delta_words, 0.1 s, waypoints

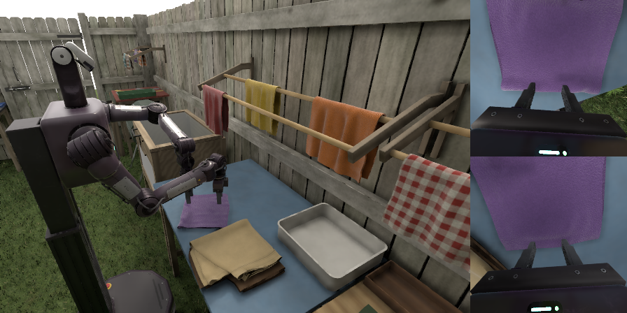R -84 730 1016, 1 100 2, 3 -2 100, 50. L -235 730 1022, 0 100 2, -3 2 -100, 52. Base. Camera 811, 0 44 90, 100 1 0

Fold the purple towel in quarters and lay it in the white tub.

R right 1 down 1 away 5 ccw 2 L right 1 down 2 near 2 tipnear 1 ccw 2 B500500500
